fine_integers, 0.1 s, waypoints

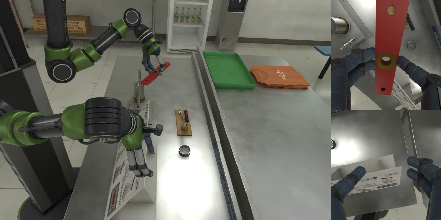R 578 71 342, 30 18 -94, 50 -87 0, 67, tips 0 -43 145, 12 41 147, -12 42 147. L 289 470 351, 16 12 -98, 99 -2 16, 31, tips 0 25 144, 12 -23 146, -12 -23 146. Base. Camera 833 -235 853, -43 64 -63, 80 59 5
57827,7110,34156,-28956,-7767,-5265,6709,0,-4257,14541,1151,4149,14699,-1152,4175,14690,28867,46980,35117,22098,21778,3132,3056,0,2471,14434,1152,-2307,14596,-1152,-2284,14592,0,0,0

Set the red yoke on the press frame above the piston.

57832,7049,34161,-28976,-7762,-5160,6790,0,-4284,14541,1151,4220,14698,-1152,4204,14690,20619,50069,32600,17966,25392,2161,1598,0,947,13926,1151,-1069,14243,-1151,-970,14236,-44,-40,2
